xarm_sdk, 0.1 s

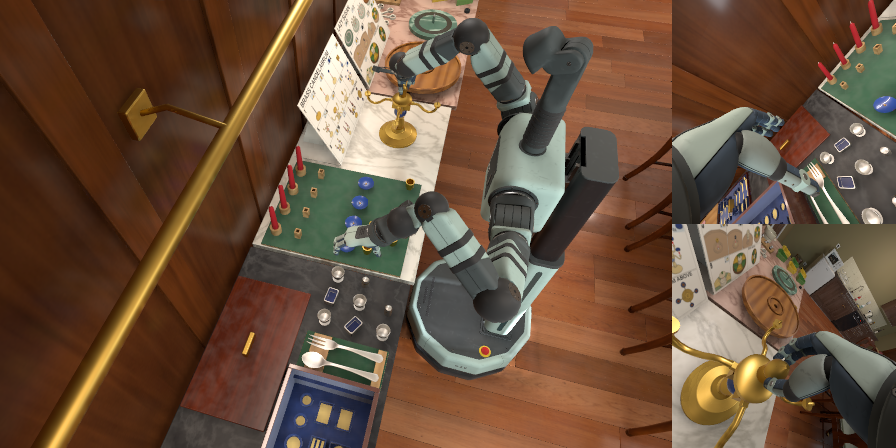R 451 -393 229, 1 0 -100, -24 -97 0, 22, tips 13 22 104, 21 57 105, 5 57 105, -8 36 47. L 424 370 354, 0 0 -100, -100 -1 0, 81, tips 13 10 103, 18 -89 104, 3 -89 105, -11 -90 102. Base. Camera 295 947 1344, 17 -53 -83, -96 -27 -2
right.set_servo_cartesian([450.7, -393.0, 229.0, -179.8, -0.5, -14.0])
right.set_gripper_position(236)
right.move_thumb(13.2, 21.7, 104.4)
right.move_index(21.3, 56.9, 105.1)
right.move_middle(5.1, 56.5, 105.0)
right.move_ring(-8.3, 35.7, 46.5)
left.set_servo_cartesian([424.0, 370.0, 354.2, -179.9, 0.1, -89.7])
left.set_gripper_position(850)
left.move_thumb(12.6, 10.3, 103.3)
left.move_index(17.7, -89.0, 104.3)
left.move_middle(3.4, -89.5, 105.3)
left.move_ring(-10.5, -90.1, 102.1)
base.move(0.0, 0.0, 0.0)

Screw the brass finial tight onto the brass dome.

right.set_servo_cartesian([451.1, -392.4, 228.7, -179.9, -0.5, -41.0])
right.set_gripper_position(80)
right.move_thumb(16.4, 44.6, 96.3)
right.move_index(18.9, 44.6, 101.5)
right.move_middle(4.2, 45.9, 101.1)
right.move_ring(-8.3, 35.8, 46.5)
left.set_servo_cartesian([424.1, 369.7, 354.2, -179.9, 0.2, -89.7])
